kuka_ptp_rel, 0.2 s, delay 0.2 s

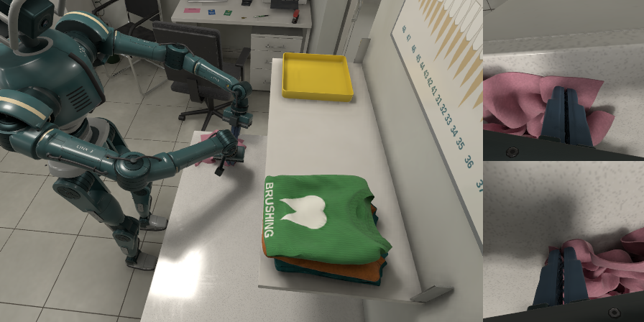R joints 73 12 -90 55 -86 63 -49, 570 -17 927, 1 34 -94, -100 5 1, 4. L joints 68 16 -75 46 -91 80 -85, 574 104 928, -13 -31 -94, 93 -36 -1, 2. Torso joints 506. Base. Camera 663 -710 1813, -5 62 -78, 100 7 0

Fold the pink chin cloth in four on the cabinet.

R: PTP_REL {A1 1.46, A2 2.48, A3 0.49, A4 3.03, A5 0.49, A6 1.47, A7 0.76}
R: GRIP(0.0)
L: PTP_REL {A1 0.88, A2 1.41, A3 0.33, A4 3.12, A5 0.11, A6 0.56, A7 3.92}
L: GRIP(0.0)
